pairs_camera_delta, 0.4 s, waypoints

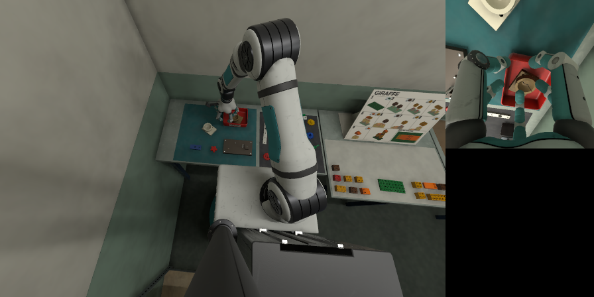R 20 -195 971, 0 37 93, 73 -64 25, 58, tips 0 -37 146, 35 -11 147, 21 30 146, -22 30 146, -35 -12 146. Base. Camera 1689, 0 -37 -93

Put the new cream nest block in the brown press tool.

position x=-111 y=+47 z=-5 rotation rx=+0.1 ry=+3.1 rz=+8.4 grip=-1 thumb thumb_x=+0 thumb_y=+0 thumb_z=+0 index index_x=+0 index_y=+0 index_z=+0 middle middle_x=+0 middle_y=+0 middle_z=+0 ring ring_x=+0 ring_y=+0 ring_z=+0 little little_x=+0 little_y=+0 little_z=+0 | base forward=+0 left=+0 turn_left=+0.0
